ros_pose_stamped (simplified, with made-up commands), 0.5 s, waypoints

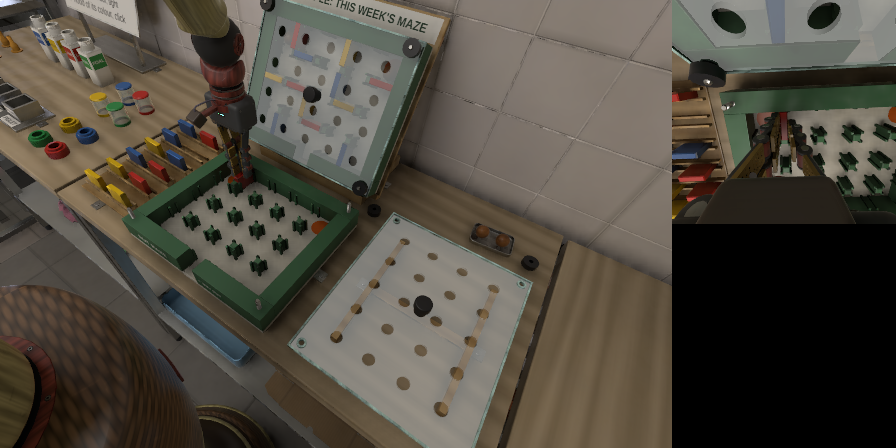R 550 262 924, -1 -1 -100, 13 -99 1, 11. Base. Camera 220 -294 1453, 51 41 -76, 67 -74 5
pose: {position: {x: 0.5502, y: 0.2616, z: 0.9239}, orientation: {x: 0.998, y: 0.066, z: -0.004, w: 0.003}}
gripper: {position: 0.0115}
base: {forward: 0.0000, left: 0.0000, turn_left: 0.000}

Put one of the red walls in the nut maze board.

pose: {position: {x: 0.5504, y: 0.2620, z: 0.9241}, orientation: {x: 0.998, y: 0.066, z: -0.005, w: 0.003}}
gripper: {position: 0.0316}
base: {forward: 0.0000, left: -0.0001, turn_left: 0.000}
